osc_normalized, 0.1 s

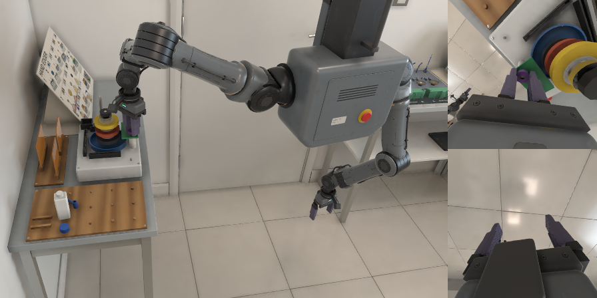R 169 -270 378, 0 0 -100, 11 -99 0, 94. L 300 564 934, 0 0 -100, 86 51 0, 26. Base. Camera -875 790 1777, 71 -35 -61, -39 -92 8

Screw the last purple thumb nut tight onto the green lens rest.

[0.000, 0.000, 0.000, 0.000, 0.000, 0.000, -1.00, -0.003, 0.002, 0.000, -0.001, 0.001, -0.357, 0.99, 0.000, 0.000, 0.000]
